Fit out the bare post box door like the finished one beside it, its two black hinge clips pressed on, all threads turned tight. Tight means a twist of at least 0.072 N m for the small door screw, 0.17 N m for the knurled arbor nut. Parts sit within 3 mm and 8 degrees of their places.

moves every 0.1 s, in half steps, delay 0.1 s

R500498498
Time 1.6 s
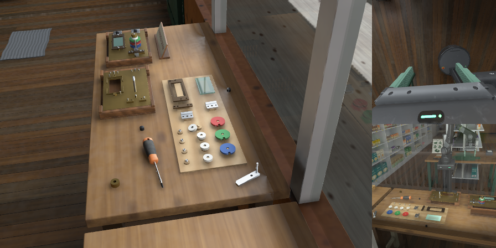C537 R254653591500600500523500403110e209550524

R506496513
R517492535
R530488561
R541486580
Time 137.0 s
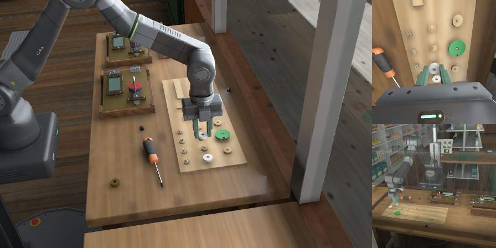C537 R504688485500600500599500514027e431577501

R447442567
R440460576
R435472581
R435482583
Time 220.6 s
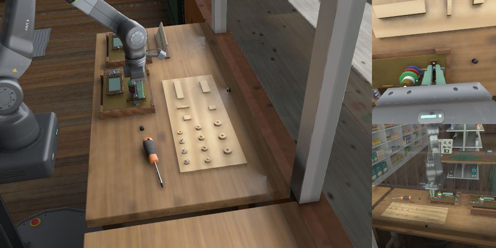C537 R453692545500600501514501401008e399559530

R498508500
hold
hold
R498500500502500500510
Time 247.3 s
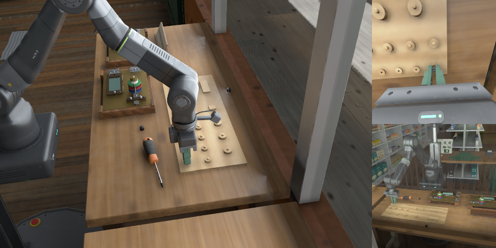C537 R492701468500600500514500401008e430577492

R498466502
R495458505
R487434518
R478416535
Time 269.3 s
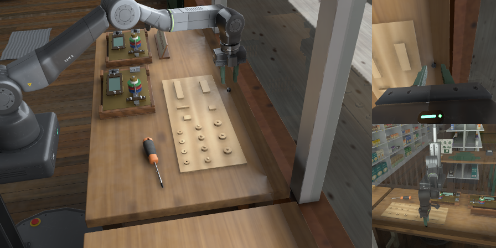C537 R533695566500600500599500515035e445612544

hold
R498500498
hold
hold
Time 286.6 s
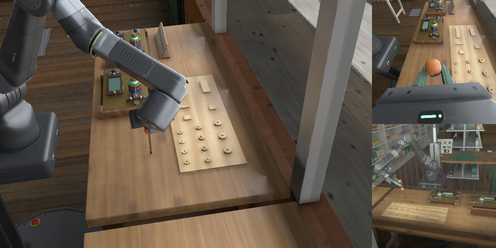C537 R466665475478562576596500528033e417570474

R511524455
R513530453
R513536455
R512536461
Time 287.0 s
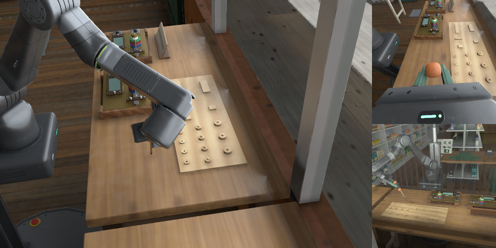C537 R468669465478561576596500527032e421576468

R510534461
R508538461
R507538465
R506534471
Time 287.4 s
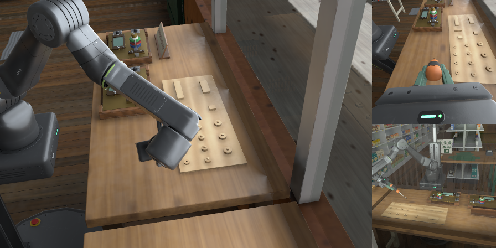C537 R471677457479562576596500527032e426583461

R503524482
hold
hold
R498502502
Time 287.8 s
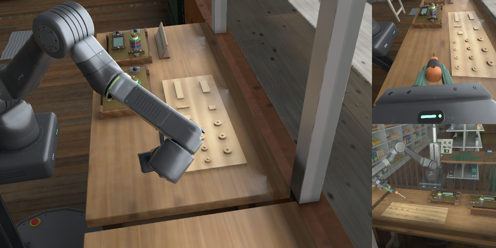C537 R472681453479561576596500527031e428588458

hold
hold
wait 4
R498472502
R497442504
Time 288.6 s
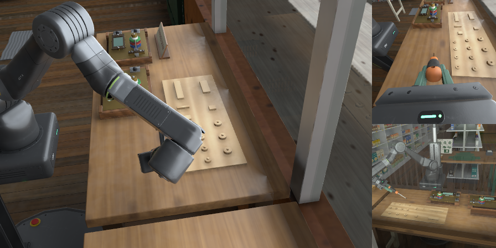C537 R472681453479561576596500527031e428589458

R496410514
R493398521
R491394535
R487402549500496498500
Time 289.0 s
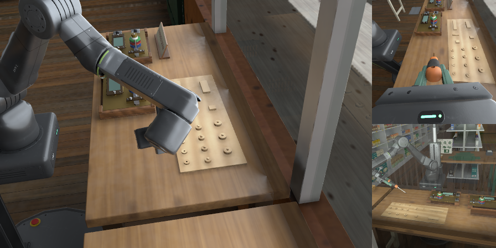C537 R471662456479563575596500527031e422579463

R482416564494478487500
R478432578487460476500
R474450589484448471500
R474466593483442467500
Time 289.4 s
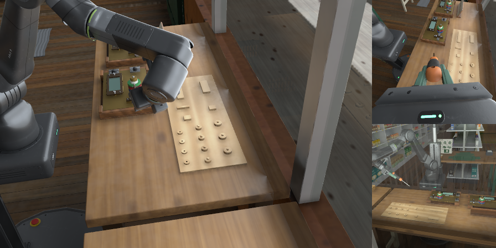C537 R468645471473570565588491546031e413566476

R475480597483444467500
R475490599482450469500
R474498601484452471500
R476500602484454471500
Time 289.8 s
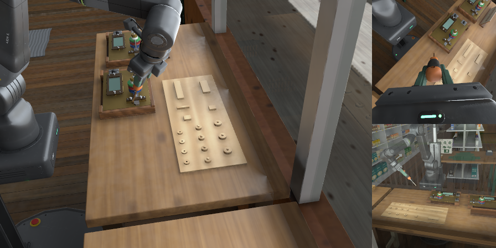C537 R463642492469585543559482579031e401556493

R478502602484454471500
R478502602484452471500
R478502602484450471500
R481502600483446467500
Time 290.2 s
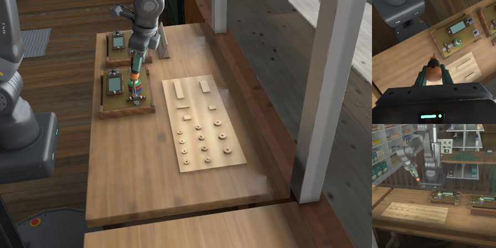C537 R458643514477595521522484596031e388551505

R483504599481438463500
R484506595481438463500
R484510591487458476500
R484516580496482489500
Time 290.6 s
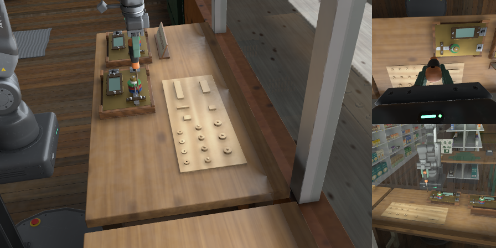C537 R455644535498600501477499597031e376548512

R490530553
R494538523
R497526506
R498508500500500500500
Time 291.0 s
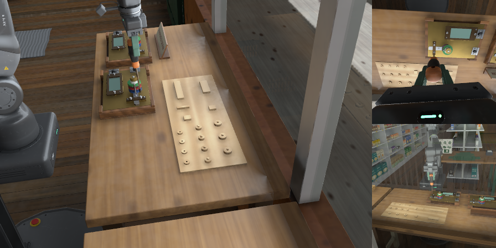C537 R453651545500600500473500596031e376548516

hold
hold
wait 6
R498506500
R498516498
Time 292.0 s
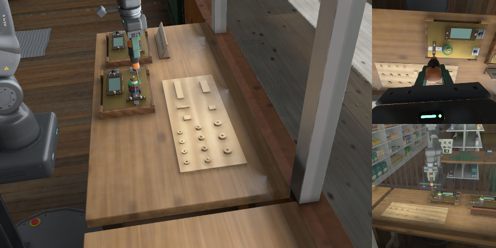C537 R453651545500600500473500596031e377548517

R498518498
R498514498500508500500
R500506500500550500500
R498502498500594500500
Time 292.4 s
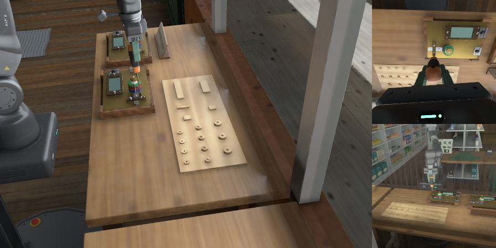C537 R453654545500600500479500598031e378549517

R498502498500614500500
R498502498502618500500
R498502498500620500500
R498502498500620500500
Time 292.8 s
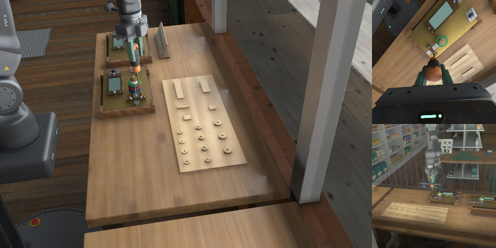C537 R453654544500600500558500581031e378549517

R496502497500620500500
R496502497500620500500
R496502499500620500500
R496502499500620500500
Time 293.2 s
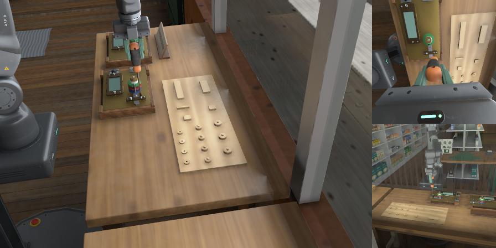C537 R453654544500600500600500506031e378549517

R498502500500620500500
R498502500500620500500
R498502502500620500500
R498502502500620500500
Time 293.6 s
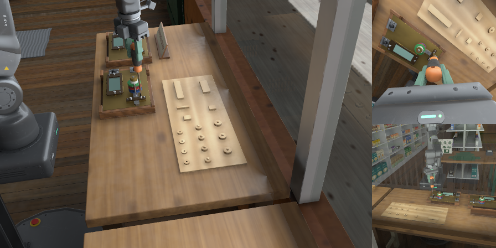C537 R452655544500600500568500426031e378549517

R498502502500620500500
R498502500500620500500
R498502500500620500500
R500502500500620500500
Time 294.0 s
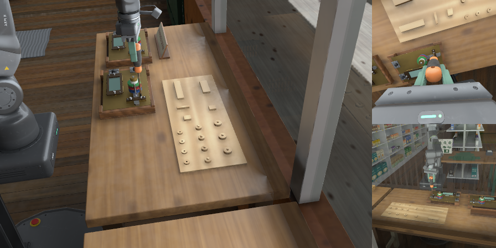C537 R452655545500600500486500401031e378549517

R500502500500620500500
R500502500500620500500
R500502500500620500500
R500502500500620500500
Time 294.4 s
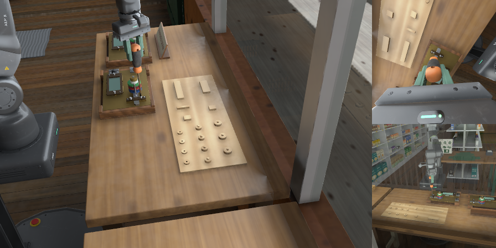C537 R452655545500600500414500449031e378549517

R500502500500620500500
R500502500500620500500
R500504498500620500500
R500502498500610500500
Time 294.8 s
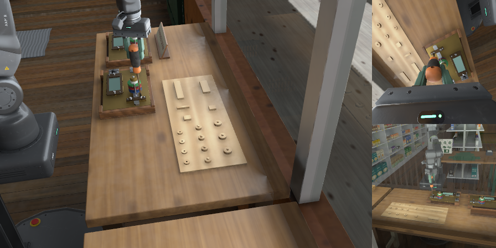C537 R453655545500600500406500534031e378549518

R500496498500564500500
R500490500500510500500
R498488500500452500500
R496494499500408500500
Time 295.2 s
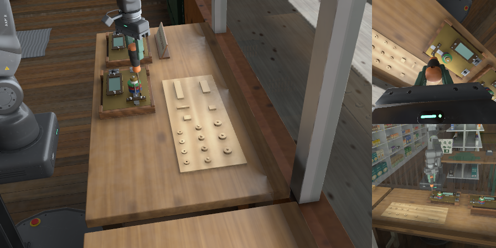C537 R453654545500600500421500561031e378549517

R496498499500390500500
R498498500500386500500
R498498498500386500500
R496498497500386500500
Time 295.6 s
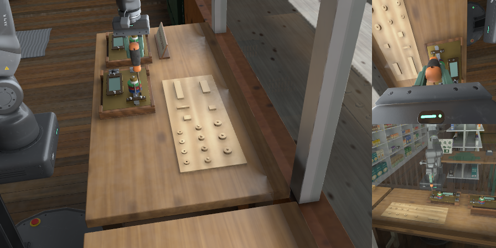C537 R453653545500600500401500485031e377549517

R496498497500386500500
R496498497500386500500
R498500498500386500500
R498500498500386500500
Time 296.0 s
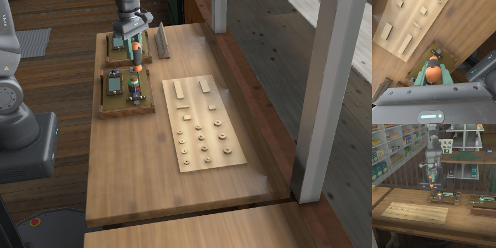C537 R452653545500600500446500416031e377548517

R498498498500386500500
R499498496500386500500
R499498496500386500500
R498500498500386500500
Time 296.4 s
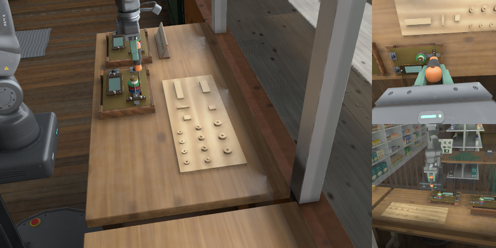C537 R452653544500600500528500404031e377548517

R500498498500386500500
R500498498500386500500
R500498498500384500500
R500500498500384498500
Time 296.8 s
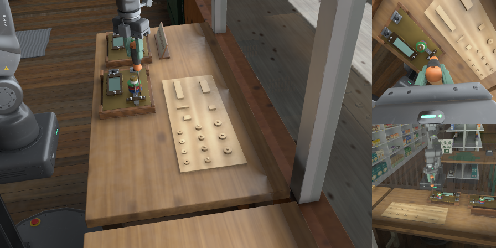C537 R452653544500600500591500458031e377548517

R500498498500386498500
R500498498500386500500
R502498500500386500500
R502500500500394500500
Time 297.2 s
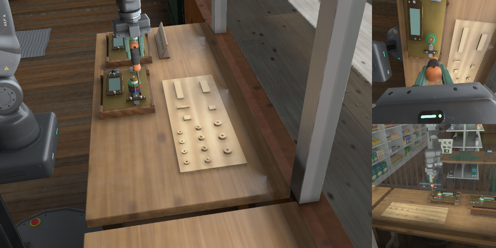C537 R453653544500600500591500541031e377548517

R498506500500434498500
R498512500500476498500
R498508500
hold
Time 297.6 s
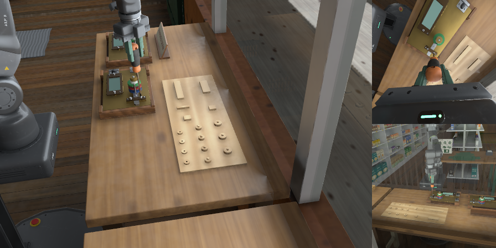C537 R453655544500600500567500574031e378549517

R498502500502500500500
hold
hold
R498504500500548500500
R498504500500596500500
